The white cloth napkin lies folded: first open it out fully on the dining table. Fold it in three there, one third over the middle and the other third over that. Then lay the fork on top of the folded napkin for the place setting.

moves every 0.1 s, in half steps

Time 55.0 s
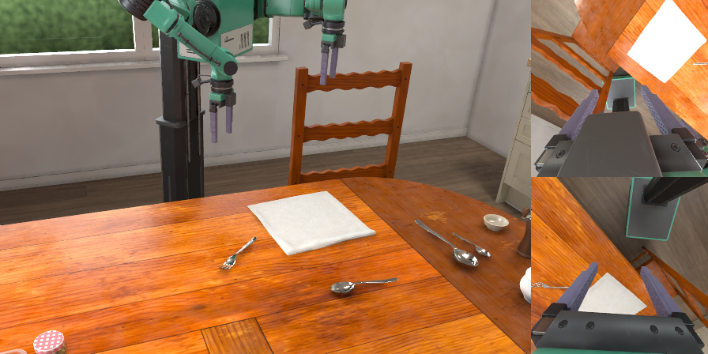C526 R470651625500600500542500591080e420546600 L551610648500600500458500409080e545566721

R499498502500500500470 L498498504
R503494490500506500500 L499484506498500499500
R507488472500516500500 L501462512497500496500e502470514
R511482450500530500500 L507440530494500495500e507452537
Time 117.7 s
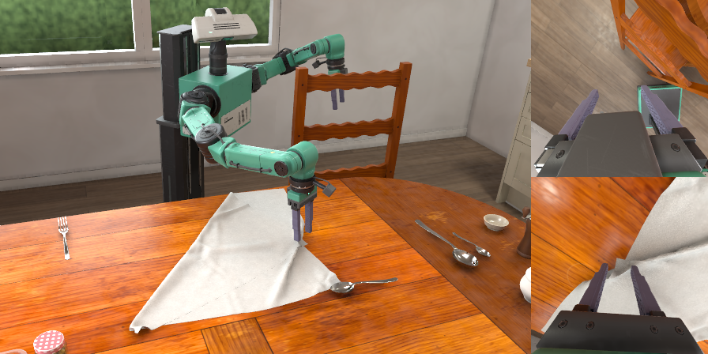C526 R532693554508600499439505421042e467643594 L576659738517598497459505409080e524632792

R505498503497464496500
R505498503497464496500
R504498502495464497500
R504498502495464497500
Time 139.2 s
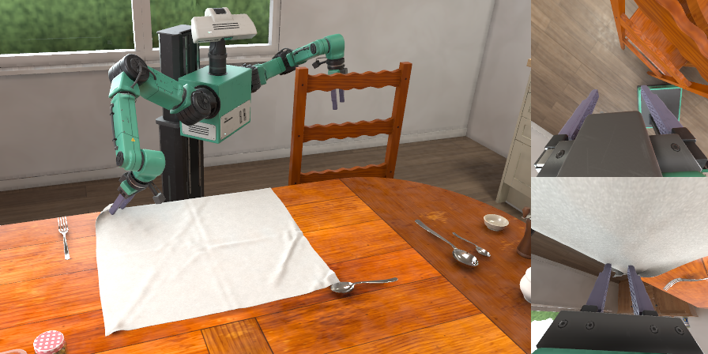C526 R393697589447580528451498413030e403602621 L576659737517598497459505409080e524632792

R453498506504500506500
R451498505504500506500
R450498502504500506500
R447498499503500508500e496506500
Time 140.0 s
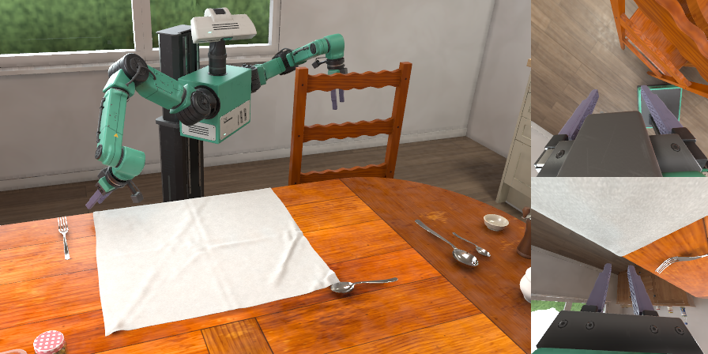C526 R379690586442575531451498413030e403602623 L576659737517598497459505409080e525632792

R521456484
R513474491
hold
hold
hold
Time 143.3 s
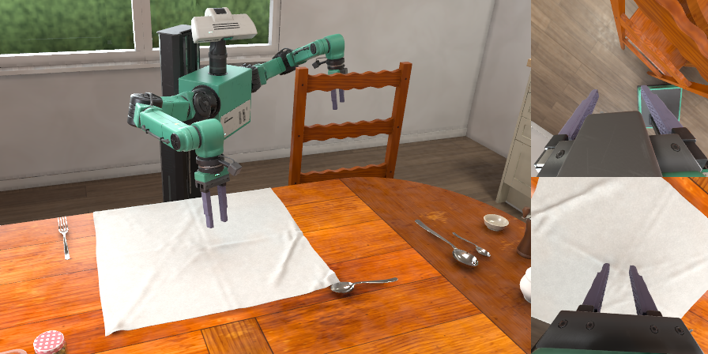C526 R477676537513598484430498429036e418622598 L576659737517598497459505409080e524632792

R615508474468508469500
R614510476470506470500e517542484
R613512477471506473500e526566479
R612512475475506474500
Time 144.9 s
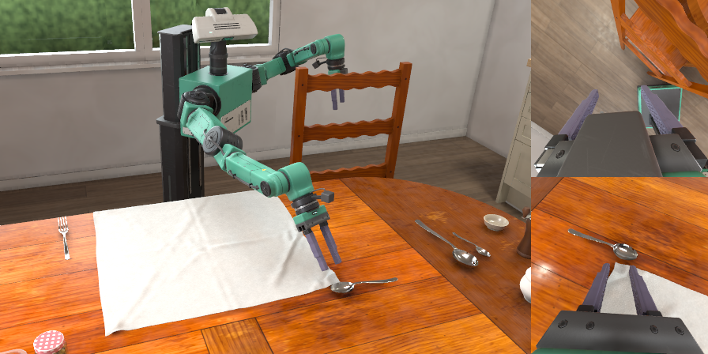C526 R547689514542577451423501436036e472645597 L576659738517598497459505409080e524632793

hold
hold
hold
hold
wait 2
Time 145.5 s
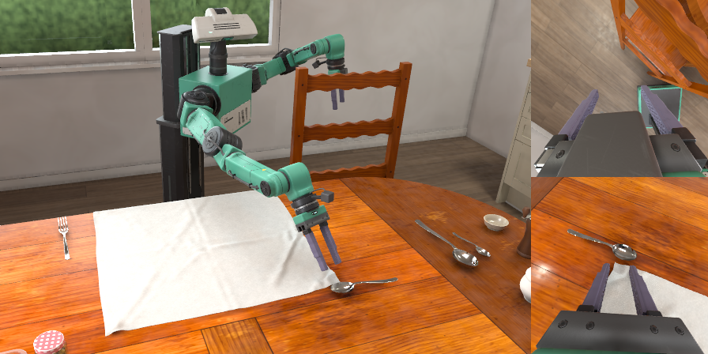C526 R546689514541577451423500436036e472645597 L576659738517598497459505409080e524632793

R493516488494504495494
R489534477488510492500
R491540482492508494500
R495534493
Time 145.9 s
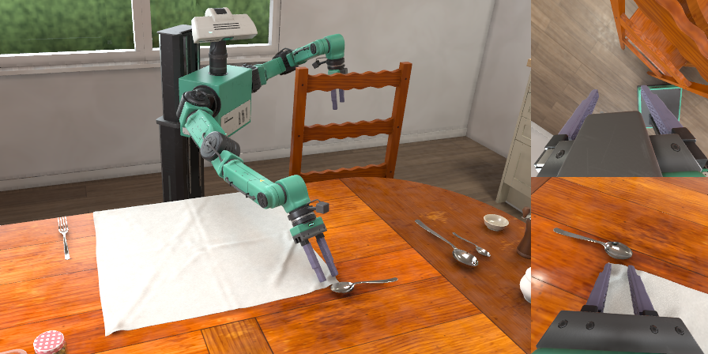C526 R545696510542572445420500439030e471649597 L576659737517598497459505409080e524632792

R497518501498500499500
R500504504
R498502504
hold
hold
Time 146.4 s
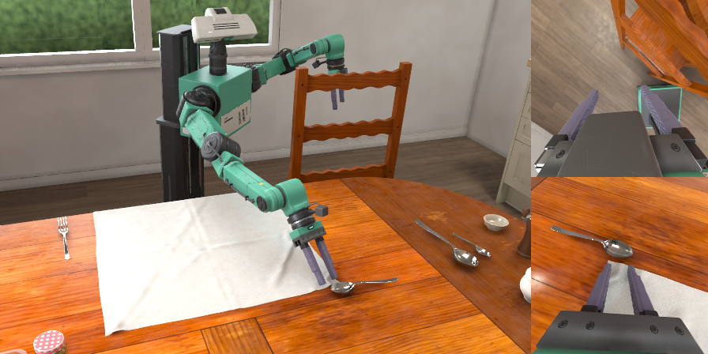C526 R545697510542572444420500439030e471650597 L576659738517598497459505409080e524632792

R498502504500500500490
R498502504500500500490
R496502503502500501490
R497502501502500501490
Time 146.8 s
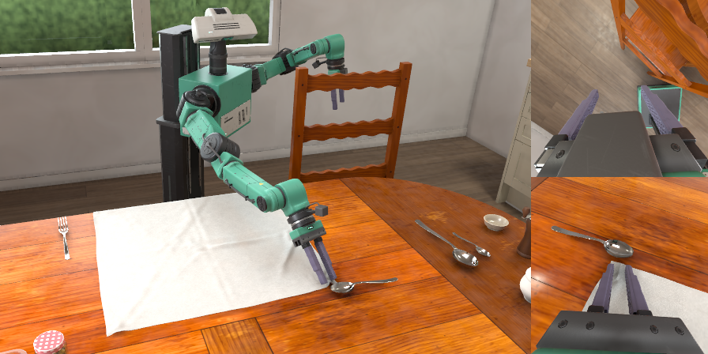C526 R545697510542572444420500439020e471650597 L576659738517598497459505409080e524632792

R497502501500500500490
R496502503500500500495
R496502503502500501495
hold
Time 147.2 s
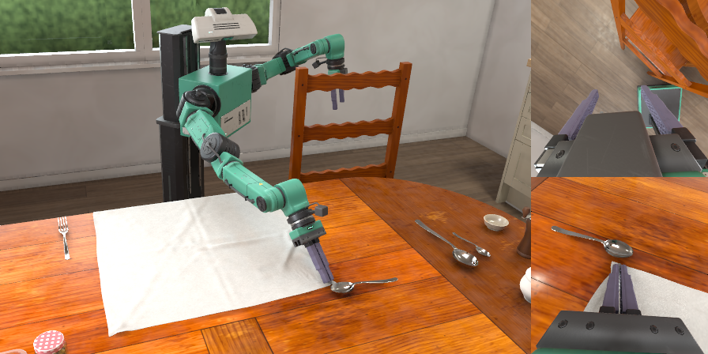C526 R545697510542572444420500439002e471650597 L576659738517598497459505409080e524632792

hold
hold
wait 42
R509488500498500499500
R519474498495500497500
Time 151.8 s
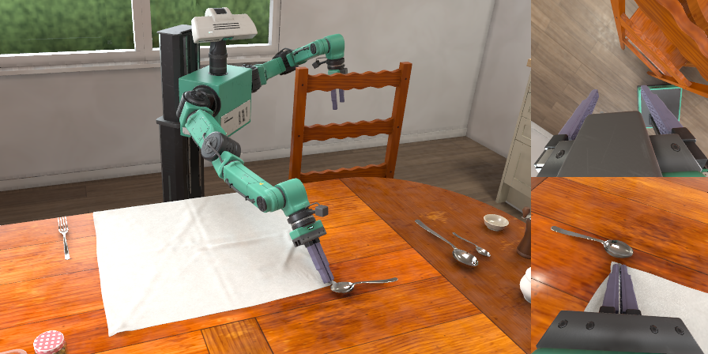C526 R546697510542571444420500440002e472649597 L576659738517598497459505409080e524632792

R525472494490500493500
R522482491486500491500
R520488492486500489500
R516492494487500489500
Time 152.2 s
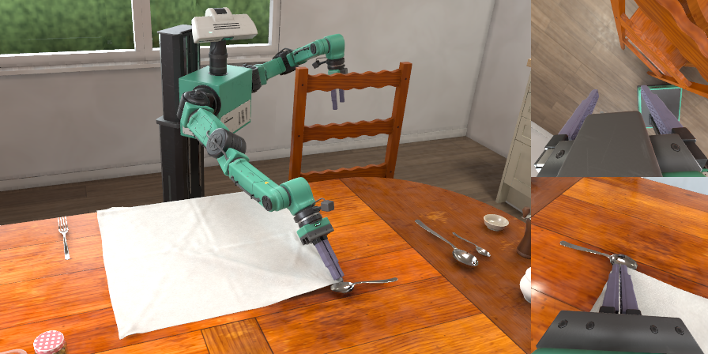C526 R551693508547564438420500439002e475647598 L576659738517598497459505409080e524632792

R512496495489500490500
R511496496490500493500
R504498500494500495500
hold
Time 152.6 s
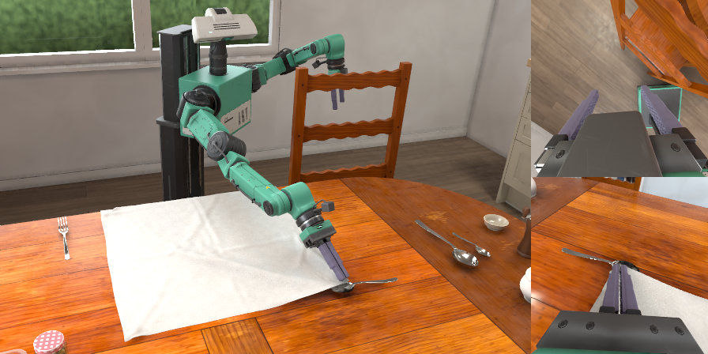C526 R554693507550557434420500440002e475649599 L576659738517598497459505409080e524632793

hold
hold
hold
hold
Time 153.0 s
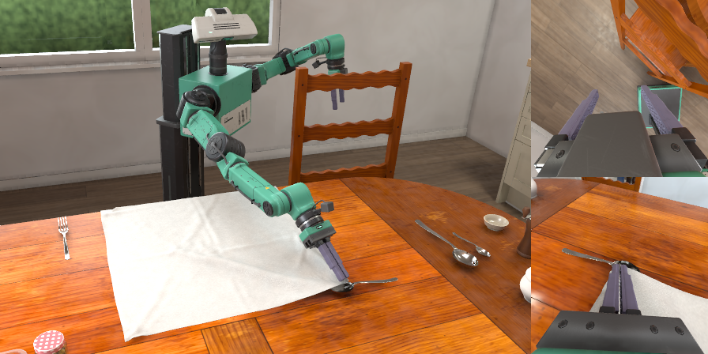C526 R554693507550557434420500440002e474650599 L576659738517598497459505409080e524632793

R492478516502500501500
R487464536505500504500
R476464564508502506500
R470466585512502508500
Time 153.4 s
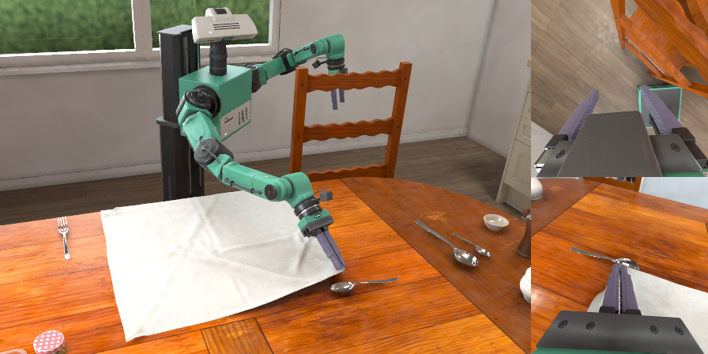C526 R551687514548559436420500440002e464655595 L576659737517598497459505409080e524632792

R466474597514502509500
R465482599515502510500
R465488599515502510500
R463492598515502510500
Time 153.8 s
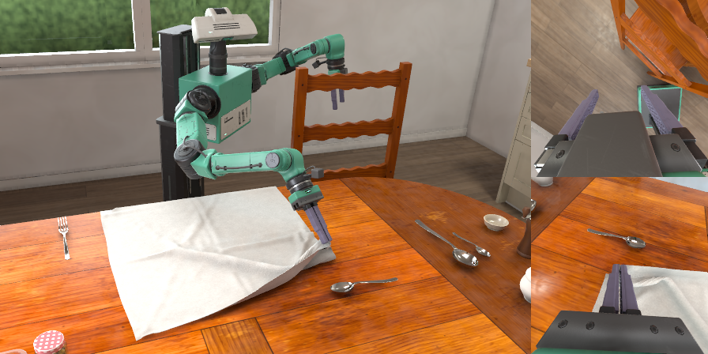C526 R544683534543568441419500441002e451655593 L576659738517598497459505409080e524632792

R463496600515502510500
R464502601516502512500
R465510599516502512500
R464518596515504510500
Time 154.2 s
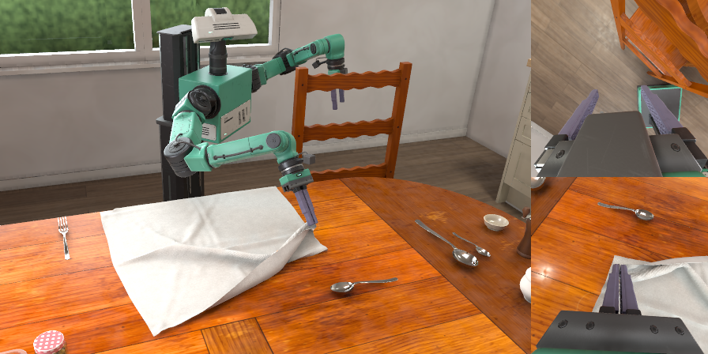C526 R537683556537577448418500443002e444653592 L576659738517598497459505409080e524632792

R463524593515504510500
R467530591514502511500
R470534581513502511500
R475538570512502508500
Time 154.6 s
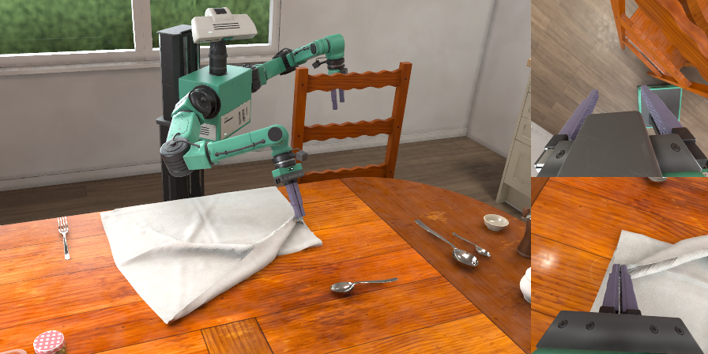C526 R530690575531584454417500444002e441653592 L576659738517598497459505409080e524632792

R479534552508502506500
R485528540507502503500
R491514522
hold
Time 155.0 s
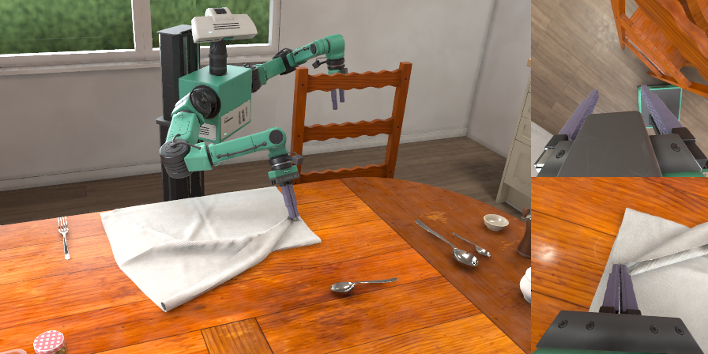C526 R527696583528586458416500445002e441655592 L576659738517598497459505409080e524632792

R497500501
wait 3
R500498500
hold
hold
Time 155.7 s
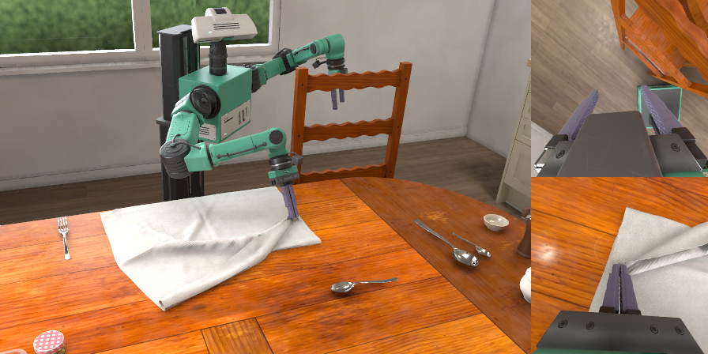C526 R527696583528587458416500445002e441655592 L576659738517598497459505409080e524632792

hold
R498498499500500500528
hold
hold
hold
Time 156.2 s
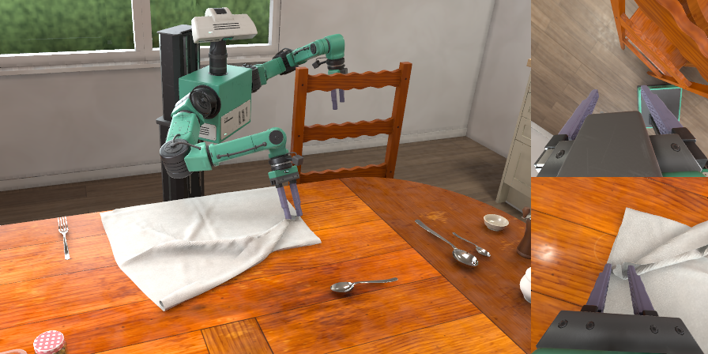C526 R527696583528587458416500445030e441655592 L576659738517598497459505409080e524632792

hold
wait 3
R497502512
R492506530
R488506543
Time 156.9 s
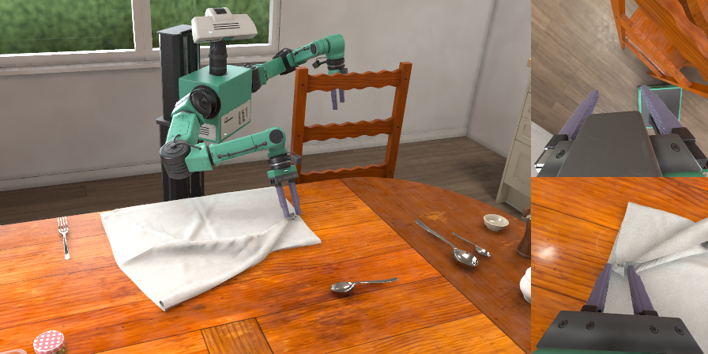C526 R526697587528587458416500445030e441655593 L576659738517598497459505409080e524632792

R487502549
R485498553
R485492557
R484472548
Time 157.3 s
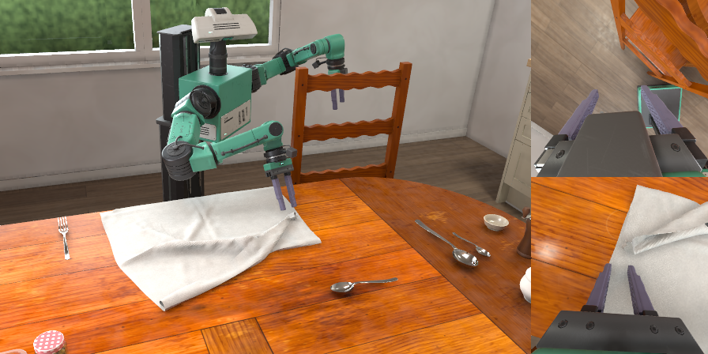C526 R523696599528586458416500445030e442657593 L576659738517598497459505409080e524632792

R481438522
R469428485499502502500
R453440446499506502500
R443458417500510500500
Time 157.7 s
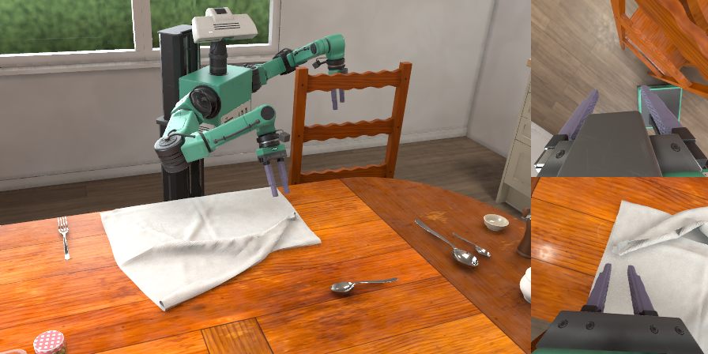C526 R516683593526586457415500448030e438650592 L576659738517598497459505409080e524632792

R437474400500512500500
R438482394497514501500
R440486391497514501500
R441490389497516501500
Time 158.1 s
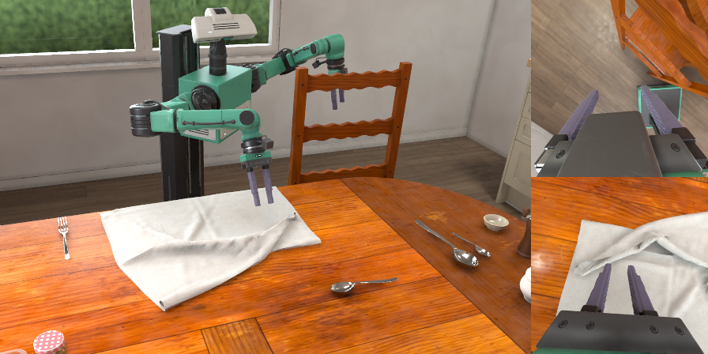C526 R503679569521586454410499457030e419628596 L576659738517598497459505409080e524632792

R440490386498516499500
R437492387496516498500
R434494388496516500500
R434496390496516500500
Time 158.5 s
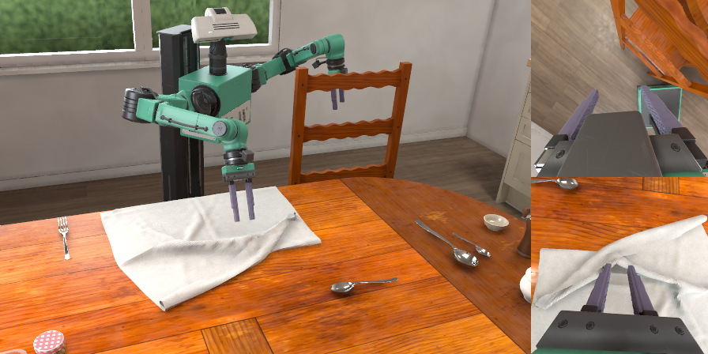C526 R489678544516585450405498468030e414619601 L576659737517598497459505409080e524632792

R431498391494516499500
R427502393494518499500
R421504397496518500500
R418508402496516500500
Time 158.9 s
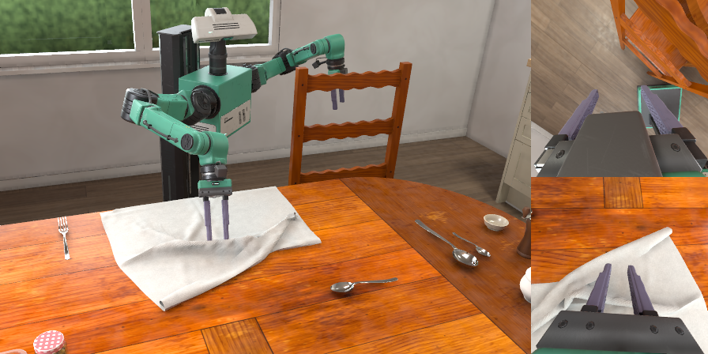C526 R473679521510583446402498480030e413620601 L576659737517598497459505409080e524632792

R417512406494516499500
R415516410492518498500
R413518413492516498500
R415520419494516499500
